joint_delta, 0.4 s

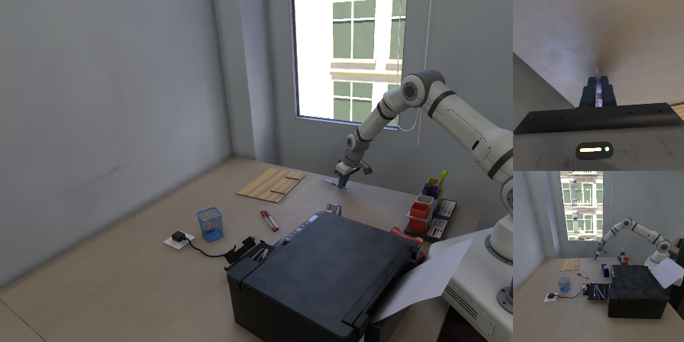R joints -11 57 81 13 23 155, 751 149 31, 31 14 -94, -42 91 0, 9. Torso joints 485. Base. Camera -523 786 785, 88 -19 -43, -26 -96 -9

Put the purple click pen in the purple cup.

R500409539354641535498 B500500500
